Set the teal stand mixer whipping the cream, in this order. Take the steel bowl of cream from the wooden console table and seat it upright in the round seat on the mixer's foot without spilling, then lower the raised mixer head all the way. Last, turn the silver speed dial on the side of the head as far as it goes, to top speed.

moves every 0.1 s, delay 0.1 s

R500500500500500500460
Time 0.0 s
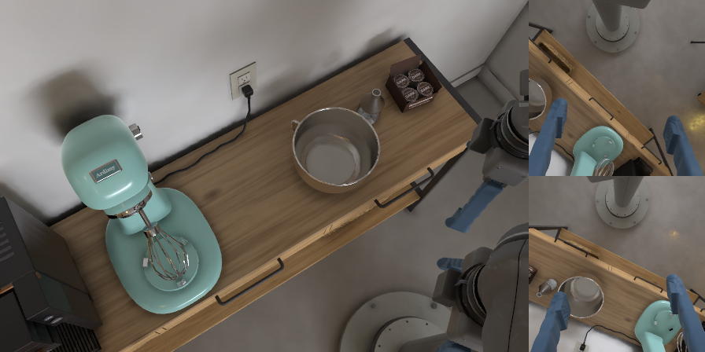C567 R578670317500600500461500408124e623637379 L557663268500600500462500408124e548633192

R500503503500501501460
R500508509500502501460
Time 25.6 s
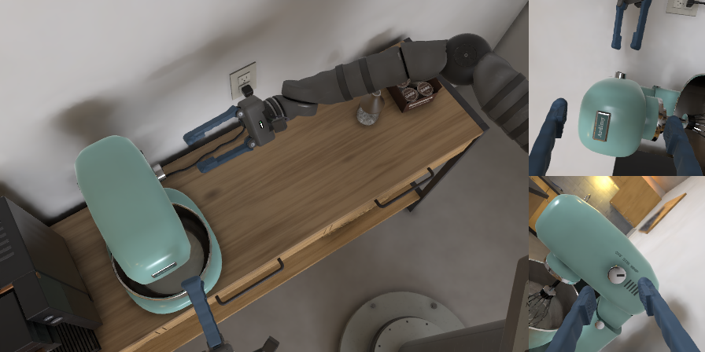C567 R464721355414500448469420551056e597689390 L465727292461486591493599512124e534724162

hold
hold
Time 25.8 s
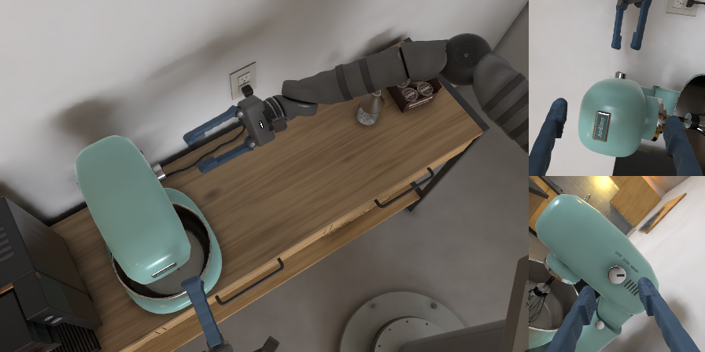C567 R464721355414500448469420551056e597689390 L465727292461486591493599512124e534724162

hold
hold
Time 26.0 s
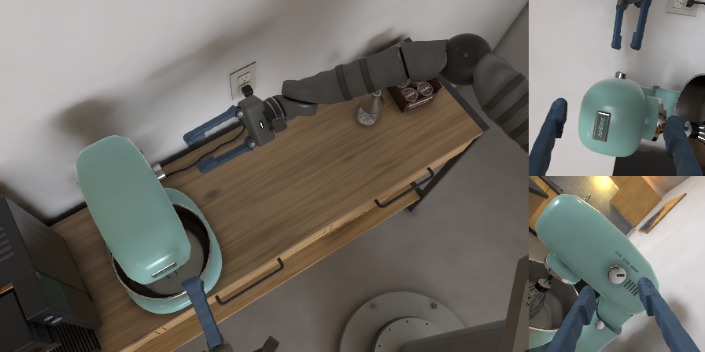C567 R464721355414500448469420551056e597689390 L465727292461486591493599512124e534724162

hold
hold
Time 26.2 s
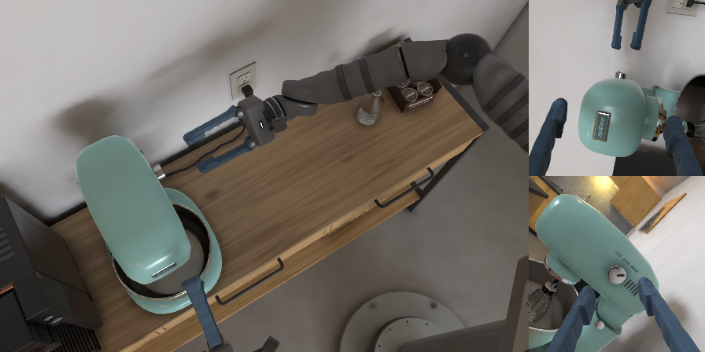C567 R464721355414500448469420551056e597689390 L465727292461486591493599512124e534724162

hold
hold
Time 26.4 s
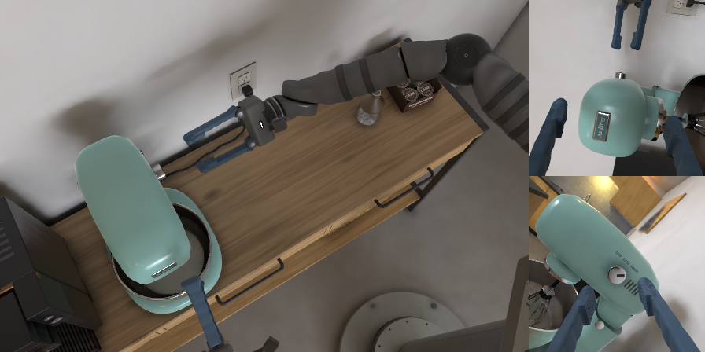C567 R464721355414500448469420551056e597689390 L465727292461486591493599512124e534724162

hold
hold
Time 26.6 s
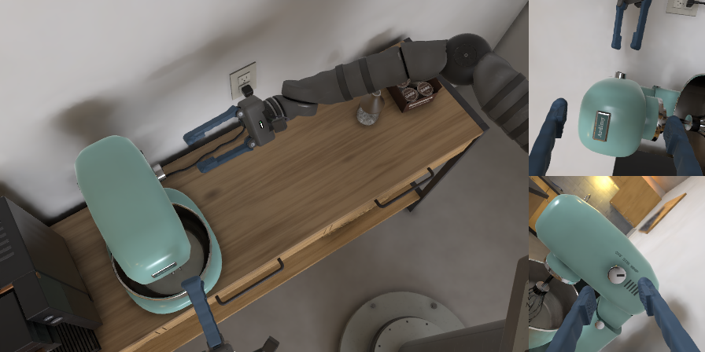C567 R464721355414500448469420551056e597689390 L465727292461486591493599512124e534724162

hold
hold
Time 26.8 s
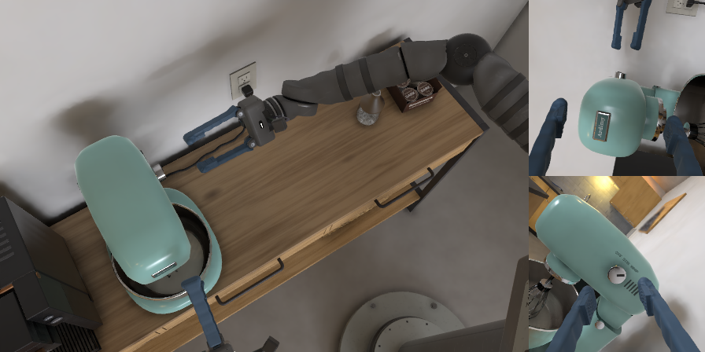C567 R464721355414500448469420551056e597689390 L465727292461486591493599512124e534724162

hold
hold
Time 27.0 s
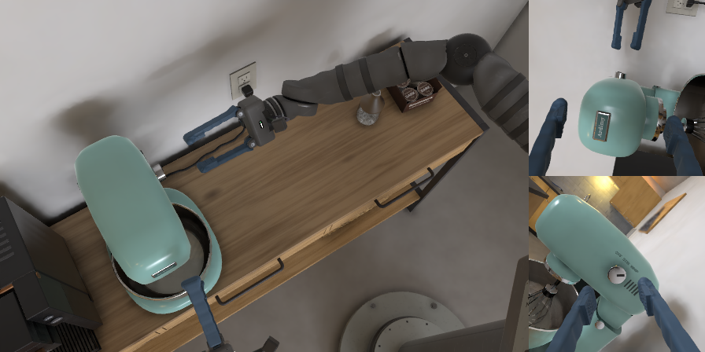C567 R464721355414500448469420551056e597689390 L465727292461486591493599512124e534724162

hold
hold
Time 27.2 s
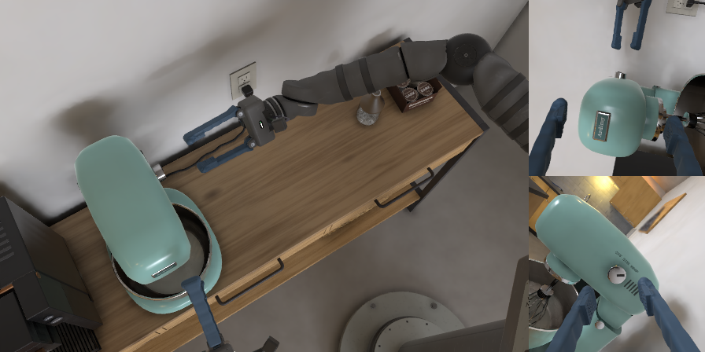C567 R464721355414500448469420551056e597689390 L465727292461486591493599512124e534724162

hold
hold
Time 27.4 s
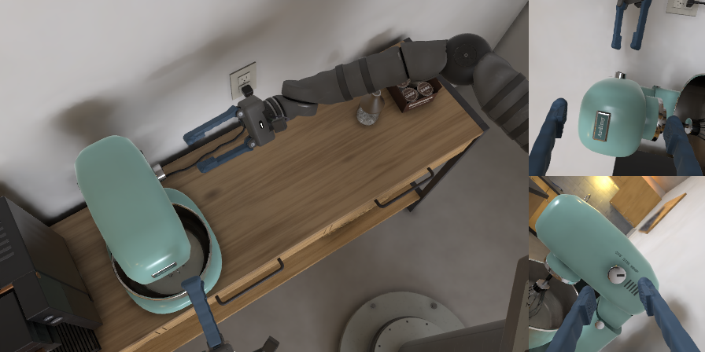C567 R464721355414500448469420551056e597689390 L465727292461486591493599512124e534724162

hold
hold
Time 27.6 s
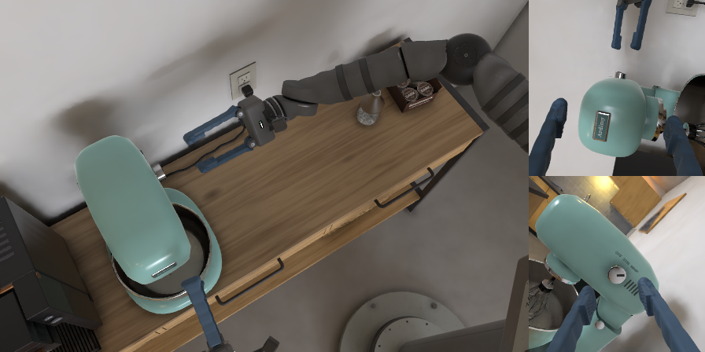C567 R464721355414500448469420551056e597689390 L465727292461486591493599512124e534724162

hold
hold
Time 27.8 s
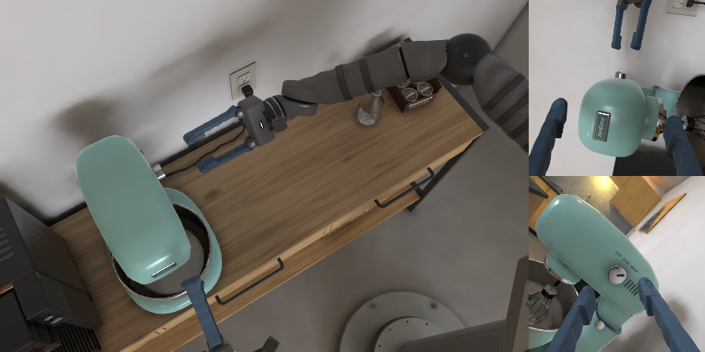C567 R464721355414500448469420551056e597689390 L465727292461486591493599512124e534724162

hold
hold
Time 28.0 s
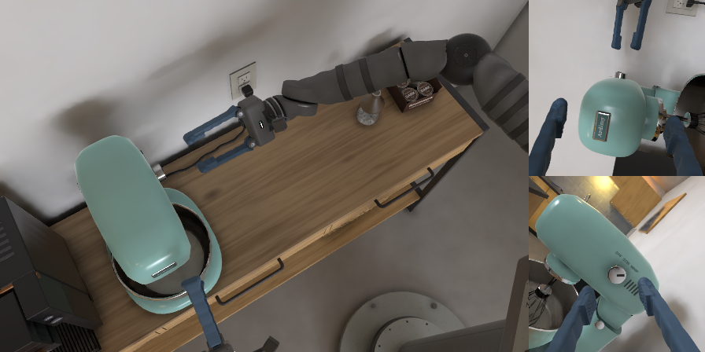C567 R464721355414500448469420551056e597689390 L465727292461486591493599512124e534724162

hold
hold
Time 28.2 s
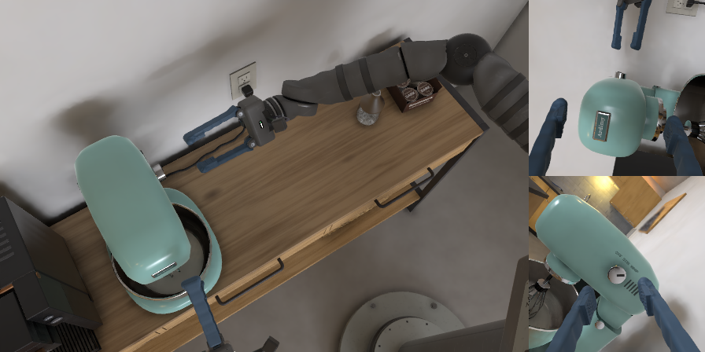C567 R464721355414500448469420551056e597689390 L465727292461486591493599512124e534724162

hold
hold
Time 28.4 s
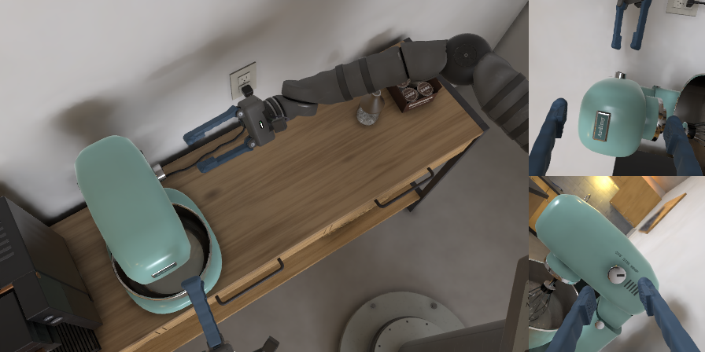C567 R464721355414500448469420551056e597689390 L465727292461486591493599512124e534724162

hold
hold
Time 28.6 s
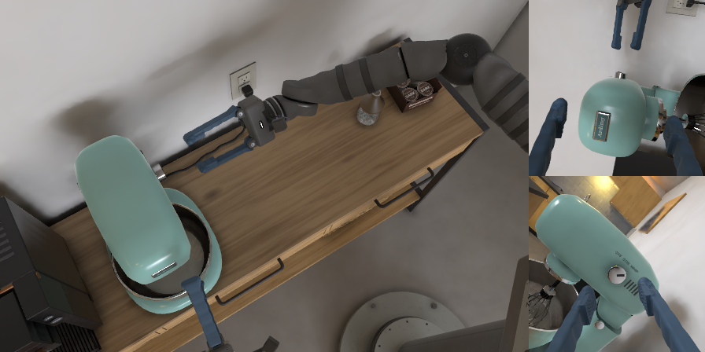C567 R464721355414500448469420551056e597689390 L465727292461486591493599512124e534724162

hold
hold
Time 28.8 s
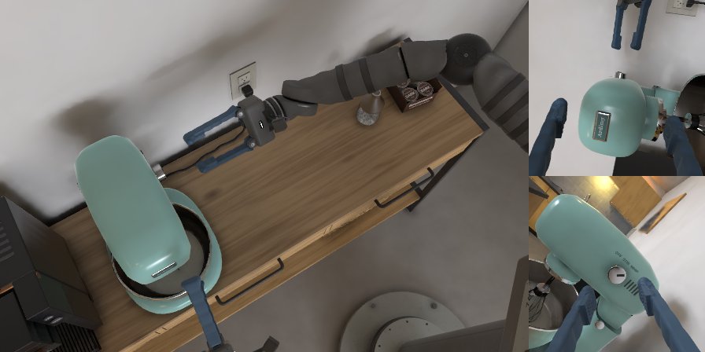C567 R464721355414500448469420551056e597689390 L465727292461486591493599512124e534724162

hold
